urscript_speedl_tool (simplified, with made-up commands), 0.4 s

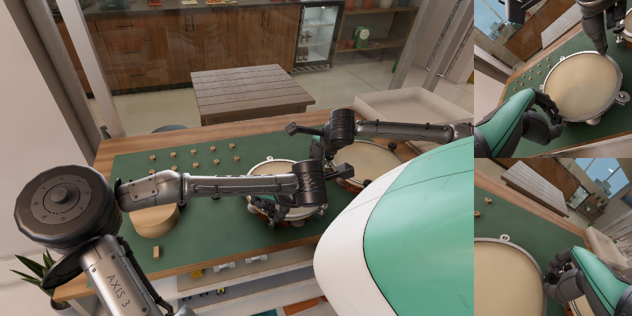R 223 486 555, 1 100 0, 19 0 98, 19, tips 16 29 125, 24 61 125, 7 65 126, -10 41 56, -22 42 51. L 82 486 383, 0 100 -1, 42 -1 -91, 21, tips 15 -30 124, 24 -66 125, 6 -66 125, -10 -40 66, -22 -39 60. Base. Camera 569, -1 64 77, 100 1 0

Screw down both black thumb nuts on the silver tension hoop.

right: speedl(in_tool([-0.004, -0.004, -0.020, 0.05, 0.01, -1.47]), a=5)
right: rq_move(173)
right: set_thumb([0.001, -0.016, -0.002])
right: set_index([0.000, 0.020, 0.000])
right: set_middle([0.000, 0.013, -0.002])
right: set_ring([0.001, -0.003, 0.007])
right: set_little([0.000, -0.002, 0.006])
left: speedl(in_tool([-0.002, -0.001, 0.005, -0.01, 0.02, 1.46]), a=5)
left: rq_move(246)
left: set_thumb([0.000, -0.020, -0.005])
left: set_index([-0.002, 0.012, -0.002])
left: set_middle([0.000, 0.011, -0.004])
left: set_ring([0.000, 0.000, -0.010])
left: set_little([0.001, 0.000, -0.008])
set_base([0.000, 0.000, 0.000])
